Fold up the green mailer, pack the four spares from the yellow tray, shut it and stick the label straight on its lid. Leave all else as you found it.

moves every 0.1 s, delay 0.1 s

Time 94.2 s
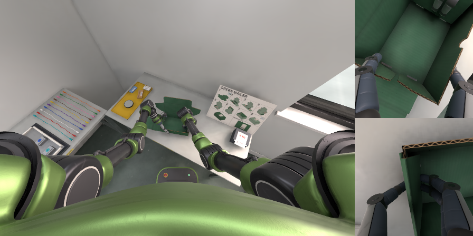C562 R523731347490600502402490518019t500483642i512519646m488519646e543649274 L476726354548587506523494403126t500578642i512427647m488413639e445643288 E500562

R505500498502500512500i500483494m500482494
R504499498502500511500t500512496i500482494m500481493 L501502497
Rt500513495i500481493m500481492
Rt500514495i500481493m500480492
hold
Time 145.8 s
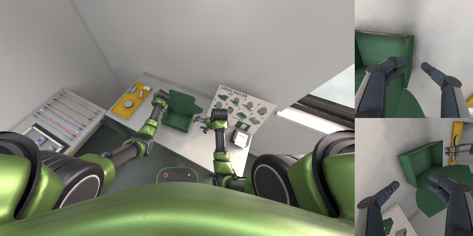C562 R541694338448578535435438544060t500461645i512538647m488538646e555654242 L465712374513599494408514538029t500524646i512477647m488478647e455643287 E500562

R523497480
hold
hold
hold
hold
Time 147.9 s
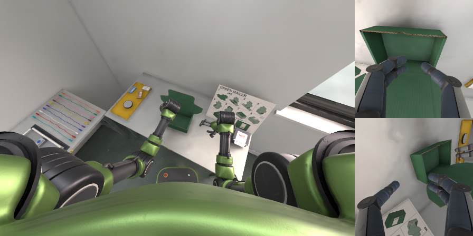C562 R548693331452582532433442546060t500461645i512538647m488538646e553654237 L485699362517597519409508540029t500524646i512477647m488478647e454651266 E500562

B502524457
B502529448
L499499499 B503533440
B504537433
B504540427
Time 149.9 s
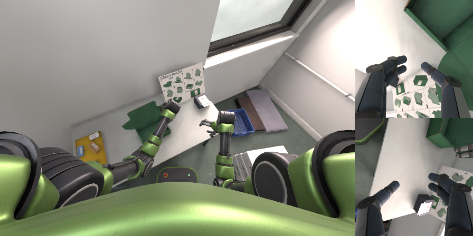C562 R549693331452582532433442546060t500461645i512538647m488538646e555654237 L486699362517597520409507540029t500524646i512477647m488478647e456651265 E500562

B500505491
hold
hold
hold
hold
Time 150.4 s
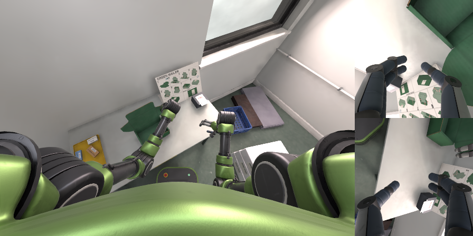C562 R549693331452582532433442546060t500461645i512538647m488538646e554654237 L485699362517597520409507540029t500524646i512477647m488478647e455651265 E500562

hold
hold
E505500
E524500
E556500
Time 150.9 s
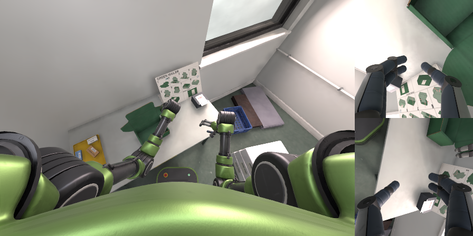C562 R549693331452582532433442546060t500461645i512538647m488538646e554654237 L486699362517597520409507541029t500524646i512477647m488478647e455651266 E500562

E591500
E620500
E635500
E635500
E619500
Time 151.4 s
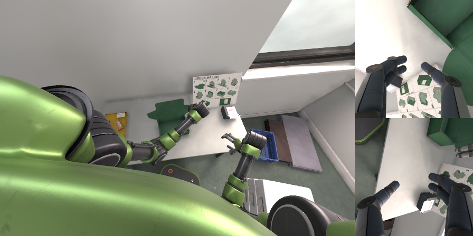C562 R587693300471582550460442571060t500461645i512538647m488538646e551654213 L544699355524597511436507576029t500524646i512477647m488478647e474651282 E526562

E590500
hold
hold
hold
hold
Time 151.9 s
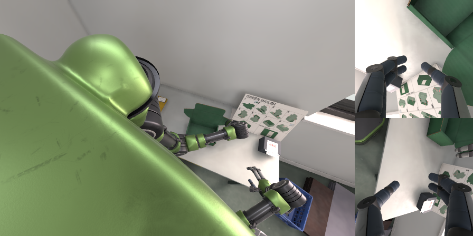C562 R608693255496582558495442582060t500461645i512538647m488538646e537654193 L593699323526597499476507597029t500524646i512477647m488478647e498651288 E552562

hold
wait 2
L478501508500495500500t500506500i500494500m500494500
L457503516500489501500t500514500i500486500m500486500
L438505523500484501500t500517500i500483500m500482500
L430505525499483501500
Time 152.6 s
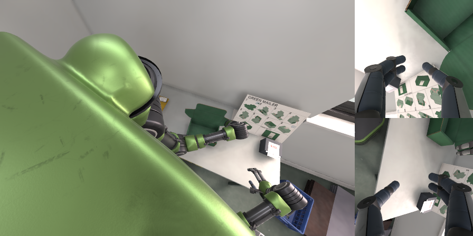C562 R608693254496582558496442582060t500461645i512538647m488538646e536654192 L589700324526597500473507596039t500529646i512472647m488473647e495652288 E552562

L428505526499482502500i500492500
L428506526499482502500
L429506526500482502500
L429506525500482502500t500501500
L429505525500482502500
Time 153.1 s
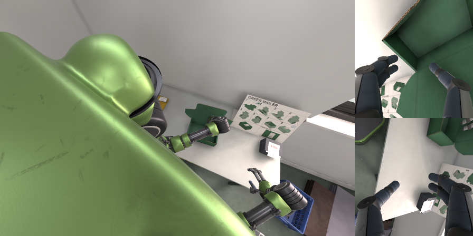C562 R608693254496582558496442582060t500461645i512538647m488538646e537654192 L562702335524597504451508587065t500541646i512459647m488459647e478654284 E552562

L429505525500482502500
L429505526500482502500
L429506526500482502500
L429506526500482503500
L429506526500482503500
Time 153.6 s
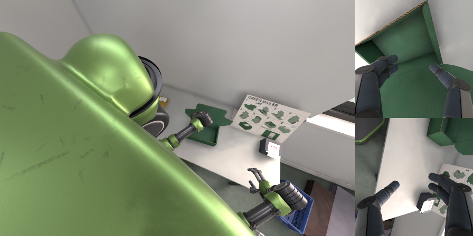C562 R609693254496582558496442582060t500461645i512538647m488538646e537654192 L535704345520598509431507572066t500542646i512459647m488459647e466654276 E552562

L430506527500482503500
L431506529500482502500
L433506532500482502500
L434506536500481502500
L437505541500481502500
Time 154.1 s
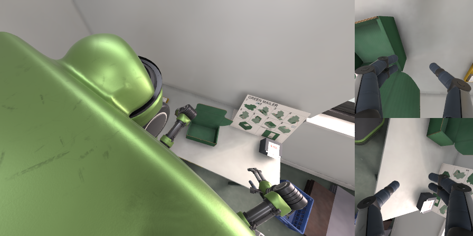C562 R609693254496582558496442582060t500461645i512538647m488538646e537654193 L508707356515598512416506554066t500542646i512459647m488459647e465653269 E552562

L439505545500482503500
L441506548500482503500
L443506550500482503500
L445505553500482502500
L446505554500482502500
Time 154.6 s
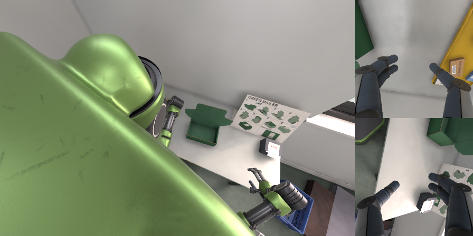C562 R609693254496582558496442582060t500461645i512538647m488538646e537654192 L484709373509598515405504532066t500542646i512459647m488459647e473654276 E552562

L446505554500482502500
L446505554500482503500
L446505553500482503500
L448507552500483503500
L455519544500485502500
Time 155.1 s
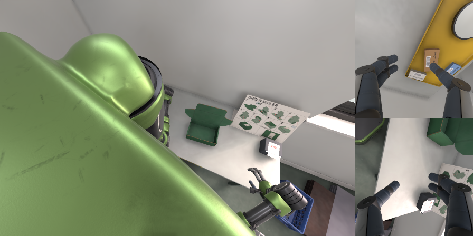C562 R609693254496582558496442582060t500461645i512538647m488538646e537654192 L463712394503599515400502508066t500542646i512459647m488459647e476653297 E552562

L465531535500489502500
L478529521500493501500
hold
hold
hold
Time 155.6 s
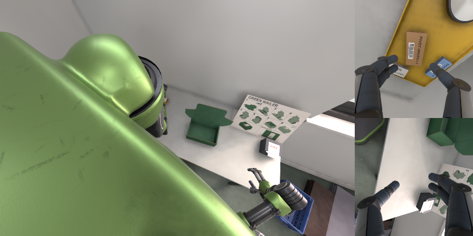C562 R609693254496582557496442582060t500461645i512538647m488538646e537654192 L450721406499599515400500493066t500542646i512459647m488459647e474649314 E552562

hold
hold
hold
hold
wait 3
L502516494
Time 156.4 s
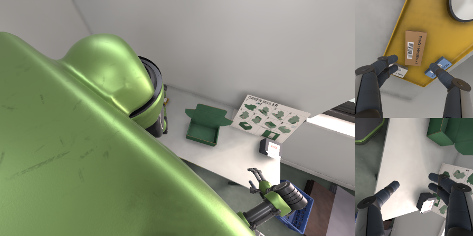C562 R609693254496582557496442582060t500461645i512538647m488538646e537654192 L450721407499599515400500493066t500542646i512459647m488459647e473649315 E552562

L503531491501500500500
L503540491
L501536494
L500524497
L500513498
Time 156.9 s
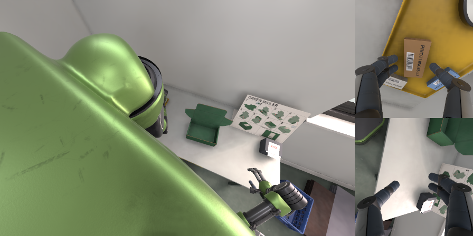C562 R609693254496582558496442582060t500461645i512538647m488538646e537654192 L451732405499599516400500493066t500542646i512459647m488459647e474648316 E552562

hold
hold
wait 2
Lt500496500i500504501m500504500
L499501500t500495500i500505501m500505500
Li500505500
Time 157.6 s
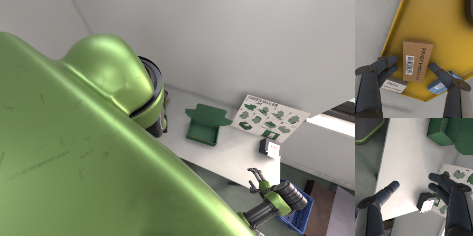C562 R609693254496582558496442582060t500461645i512538647m488538646e537654192 L451734405500599516400501493065t500542646i512460646m488459647e473648317 E552562

L499501500t500495500i500505500m500505500
Lt500495500i500505500m500505500
L499500499t500495500i500505500m500505500
Lt500495500i500500501m500505500
Lt500495500m500505500
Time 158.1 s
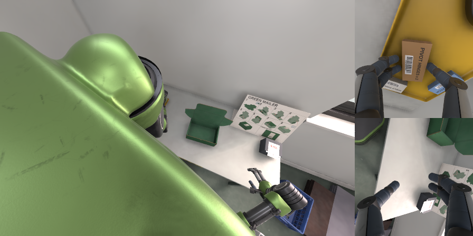C562 R609693254496582558496442582060t500461645i512538647m488538646e537654192 L451734405500599516400501493053t500534646i512462646m488467647e473648317 E552562

Lt500499499i500501500m500501499
L500497498t500496499i500505500m500503499
L501483496500501501500t500493498i500508499m500506498
L504468492500502501500t500491498i500508499m500508499
L515460480500504500500
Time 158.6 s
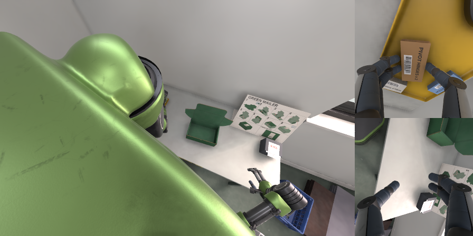C562 R609693254496582557496442582060t500461645i512538647m488538646e537654192 L451734405499599516400500493048t500531645i512465646m488468646e473648316 E552562

L526462465500507500500t500491499i500504500m500510499
L536467453500509500500
L540471446500510500500
L542473444500511500500t500492498m500511498
L543475444500511499500
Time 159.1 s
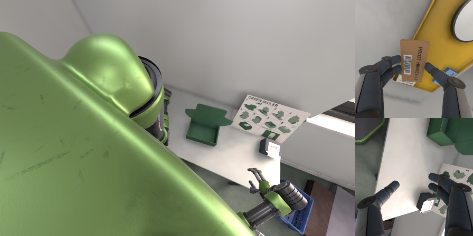C562 R609693254496582558496442582060t500461645i512538647m488538646e537654192 L461720393500599516400500502045t500530645i512467646m488468647e476653298 E552562

L543475444500511499500
L543476444500511499500
L544477445500511499500
L547479447500511499500
L551482450500510498500
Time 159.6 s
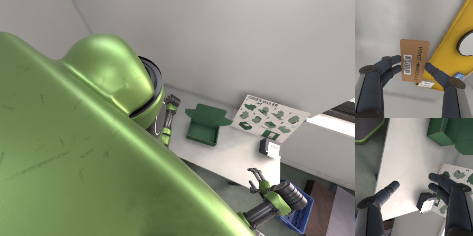C562 R609693254496582558496442582060t500461645i512538647m488538646e537654192 L478711372503599516401500516045t500530645i512467646m488468647e474654276 E552562

L554485454500509498500
L558490458500508497500
L561493462500507496500
L565497466500506496500
L567500470501506495500
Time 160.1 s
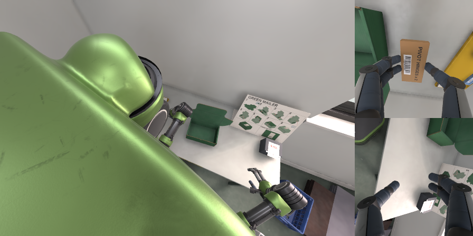C562 R609693254496582558496442582060t500461645i512538647m488538646e537654193 L499705355507598517404502528045t500530645i512467646m488468647e466653268 E552562

L569502473501505495500
L569504474501505495500
L570505474500505495500
L570505475500504495500
L570504475500504495500
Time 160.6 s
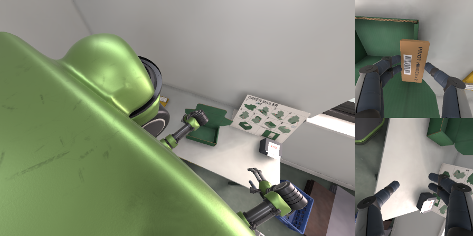C562 R609693254496582558496442582060t500461645i512538647m488538646e537654192 L525706344513598518407506535045t500530645i512467646m488468647e466654276 E552562

L570504475501504495500
L570505475501504495500
L566506476501504495500
L548505482
L527503489500502497500
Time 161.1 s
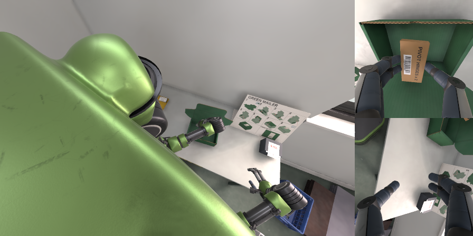C562 R608693254496582558496442582060t500461645i512538647m488538646e537654192 L553708335520596518409511540045t500530645i512467646m488468647e478654284 E552562

hold
hold
hold
hold
hold
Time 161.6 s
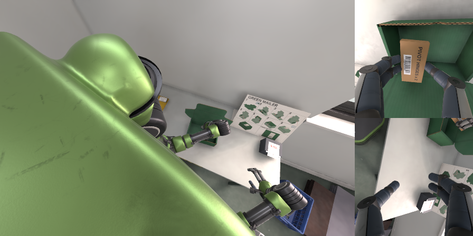C562 R608693254496582558496442582060t500461645i512538647m488538646e537654192 L560709332522596518410513541045t500530645i512467646m488468647e482654285 E552562

hold
hold
L499499500
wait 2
L498522500499496505500
L498544500497492510500
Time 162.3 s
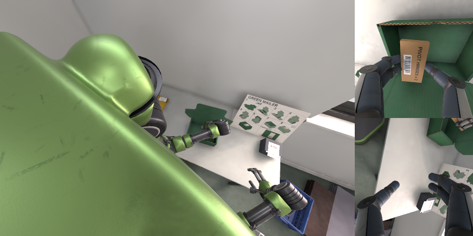C562 R608693254496582558496442582060t500461645i512538647m488538646e537654192 L560709332522596518410513541045t500530645i512467646m488468647e482654285 E552562

L499562500496490513500
L500565500497491513500
L499555500498494509500
L498541499
L498524499
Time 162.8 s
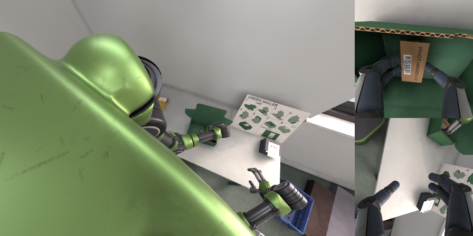C562 R608693254496582558496442582060t500461645i512538647m488538646e537654192 L559731332506599516405501531045t500530645i512467646m488468647e493652289 E552562

hold
hold
hold
hold
Lt500495499m500508498
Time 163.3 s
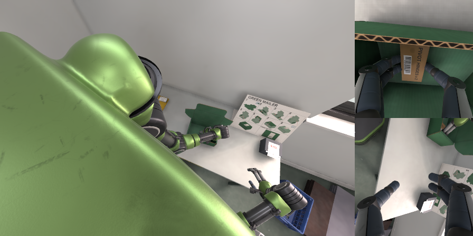C562 R608693254496582558496442582060t500461645i512538647m488538646e537654193 L560735333506599515405501531045t500530645i512467646m488468647e496652291 E552562

L498501499500500501500t500498500i500501500m500503500
L498500499t500501500i500499500m500499500
Lt500501500i500497500m500497500
Lt500503500i500496501m500496500
L499498500t500503500i500495501m500496500
L499491500t500503500i500495501
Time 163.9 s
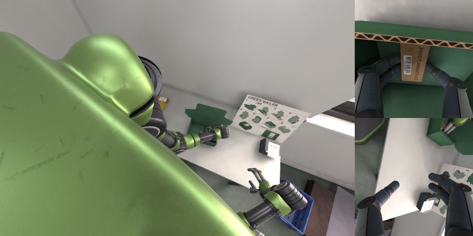C562 R608693254496582558496442582060t500461645i512538647m488538646e537654192 L559735332505599515405500531050t500533645i512466646m488465647e496652291 E552562

L499484500i500494501
L499484499t500503500i500498500
L499489499i500502500
hold
Li500502500
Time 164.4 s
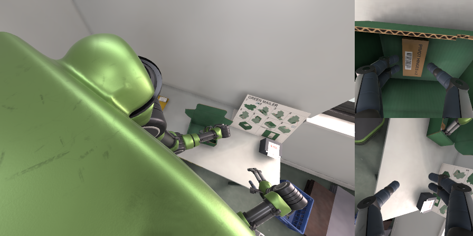C562 R608693254496582558496442582060t500461645i512538647m488538646e537654192 L559731332505599515405500531057t500537645i512462646m488463647e495652290 E552562

hold
hold
L499476500500503495500m500501500
L496454501501506490500
L485441505502507489500
L471444511503506491500
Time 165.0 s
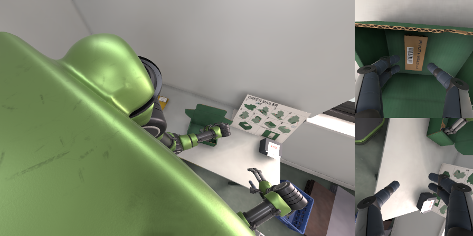C562 R608693254496582558496442582060t500461645i512538647m488538646e536654192 L559723332511598515406505534057t500537645i512463647m488464647e491653289 E552562

L455457518504503495500
L442471525505500500500
L434481529505498503500
L431485531505497504500
L430487530505497505500
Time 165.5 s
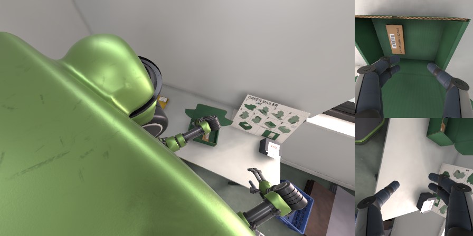C562 R608693254496582558496442582060t500461645i512538647m488538646e537654192 L541709341515597520407507537056t500537645i512463647m488464647e474654282 E552562

L429487530506497505500
L429487530506497505500
L429487530506497505500
L429487530506496505500
L429488531506496506500
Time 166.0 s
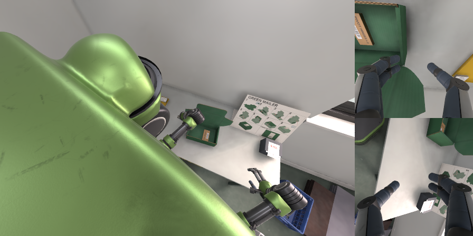C562 R609693254496582558496442582060t500461645i512538647m488538646e537654192 L514704353509596526406500533056t500537645i512463647m488464647e464653273 E552562

L429489532505497506500
L430490533505497505500
L431493535504498505500
L432496538
L434500543501500503500
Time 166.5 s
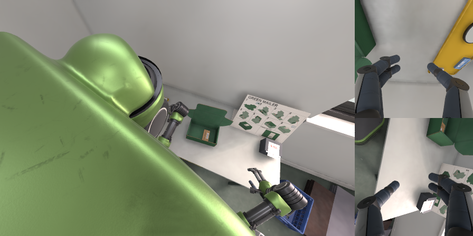C562 R609693254496582558496442582060t500461645i512538647m488538646e537654193 L487700366502595532405492530056t500537645i512463647m488464647e466652264 E552562

L436504547499501502500
L439509550497503501500
L441512553496504500500
L443515555495504500500
L445517556494504500500
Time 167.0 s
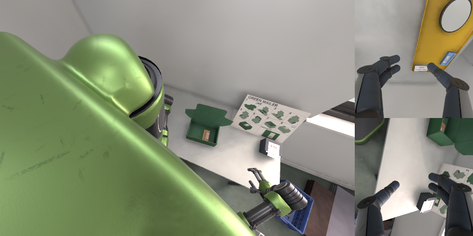C562 R609693254496582558496442582060t500461645i512538647m488538646e537654192 L463703384502596529406492533056t500537645i512463647m488464647e475654274 E552562

L446517557494505499500
L446518557493505499500
L447518556493505499500
L448520554494505499500
L456530546495504499500
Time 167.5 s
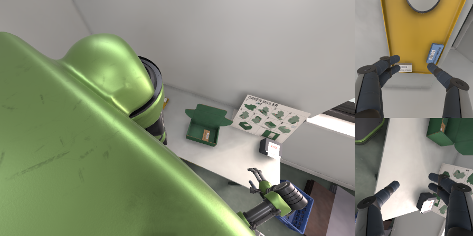C562 R609693254496582558496442582060t500461645i512538647m488538646e537654192 L442710405505598519408497539056t500537645i512463647m488464647e472653300 E552562

L465539536496503499500
L479533522498502499500
L489520511
hold
hold
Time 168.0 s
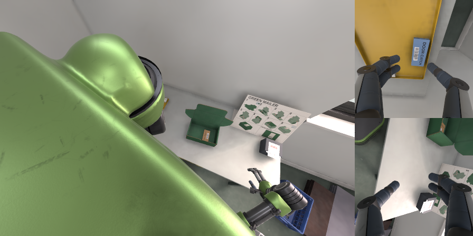C562 R609693253496582557496442582060t500461645i512538647m488538646e538654192 L431722417507599514410500543056t500537645i512463647m488464647e466646319 E552562

hold
hold
L498515499
L497529498500501500500
L497535498
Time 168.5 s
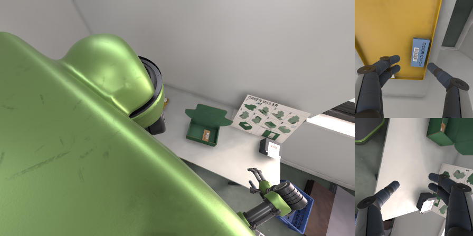C562 R609693254496582558496442582060t500461645i512538647m488538646e537654192 L431724417507599515410500543056t500537645i512463647m488464647e465646321 E552562

L498529498
L499517498
L500508498
L503503496
L507503494
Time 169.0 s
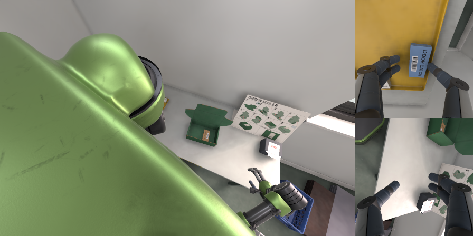C562 R609693254496582558496442582060t500461645i512538647m488538646e537654192 L430732417507599515410500543056t500537645i512463647m488464647e464644324 E552562

L511504493
L513504492
L514505491t500497500
L514505490t500496500
L511505491t500495501
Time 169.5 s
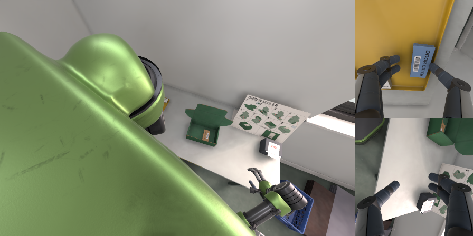C562 R609693254496582558496442582060t500461645i512538647m488538646e538654192 L434733416506599515410498543060t500541645i512463647m488464647e466645322 E552562

Lt500494501
Lt500493501
Lt500492500
Lt500491500
Lt500491499
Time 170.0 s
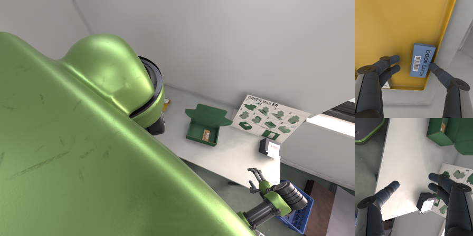C562 R609693254496582558496442582060t500461645i512538647m488538646e538654193 L436733415505599516410498544059t500540646i512463647m488464647e467646320 E552562

hold
L502504496m500499500
L499497498498502498500
L496491499498504499500t500495500
L495493500499505499500
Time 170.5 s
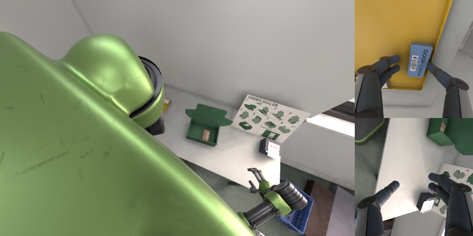C562 R609693254496582558496442582060t500461645i512538647m488538646e537654192 L436732415506599515410499544054t500535645i512463647m488463647e467646320 E552562

L496497500t500499500
L498503499t500504500
L499506499t500505500
Lt500505500
L500503499
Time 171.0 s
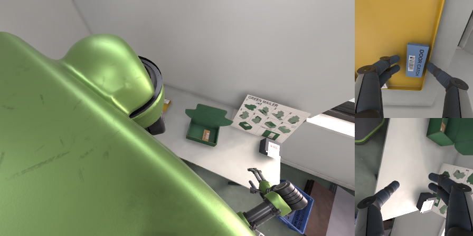C562 R609693254496582558496442582060t500461645i512538647m488538646e537654192 L435733415507599514412500548055t500536645i512463647m488463647e466646320 E552562

L503502497
L506502495
L508503494t500501501
L508504494
Lt500498501
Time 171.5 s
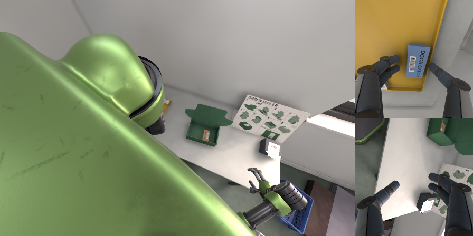C562 R609693254496582558496442582060t500461645i512538647m488538646e538654192 L436733414507599514412499548060t500540645i512463647m488463647e466646320 E552562

Lt500497500
Lt500496500
Lt500495500
Lt500495500
Lt500494500
hold
